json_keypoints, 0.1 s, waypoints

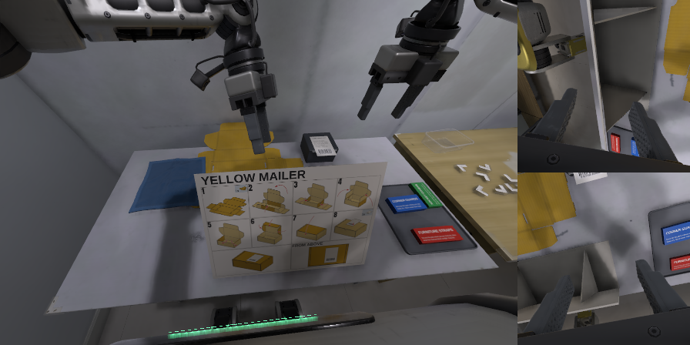R 438 -310 332, 0 0 -100, -1 -100 0, 70. L 385 -39 314, -44 -18 -88, 87 -31 -38, 59. Base. Head -5 50. Camera 116 -7 544, 63 -6 -77, -9 -100 0
{"right": {"points": [438.3, -310.1, 452.3, 438.9, -265.1, 332.3, 437.6, -355.1, 332.3]}, "left": {"points": [438.3, -17.3, 419.1, 420.0, -51.4, 298.9, 350.8, -27.2, 328.5]}, "base": [0.0, 0.0, 0.000], "head": [-0.092, 0.880]}

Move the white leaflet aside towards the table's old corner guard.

{"right": {"points": [438.3, -310.5, 452.1, 438.3, -265.5, 332.2, 438.2, -355.5, 332.1]}, "left": {"points": [423.8, -43.4, 404.5, 398.4, -78.8, 287.5, 337.3, -71.6, 319.0]}, "base": [-0.1, 0.0, 0.000], "head": [-0.091, 0.878]}
